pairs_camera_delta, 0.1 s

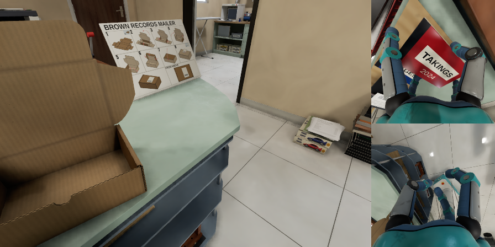R 416 -18 255, -6 73 68, -25 64 -72, 10, tips 0 -12 123, 39 0 123, 0 12 123, -97 0 107. L -678 18 383, 1 83 55, -70 -39 59, 84, tips 0 49 123, 80 0 120, 0 -48 123, -80 0 120. Base. Head 17 33. Camera 1052, 0 -84 -55

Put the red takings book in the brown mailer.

R: position x=+0 y=+0 z=+0 grip=+1 thumb thumb_x=+0 thumb_y=-1 thumb_z=+0 index index_x=-1 index_y=+0 index_z=+0 middle middle_x=+0 middle_y=+0 middle_z=+0 ring ring_x=+0 ring_y=+0 ring_z=+0 | L: position x=+10 y=-32 z=-35 rotation rx=-0.1 ry=+0.1 rz=-0.1 grip=-15 thumb thumb_x=+0 thumb_y=-19 thumb_z=-3 index index_x=-2 index_y=+0 index_z=+1 middle middle_x=+0 middle_y=+28 middle_z=-5 ring ring_x=+4 ring_y=+0 ring_z=+2 | base forward=+0 left=+0 turn_left=+0.0
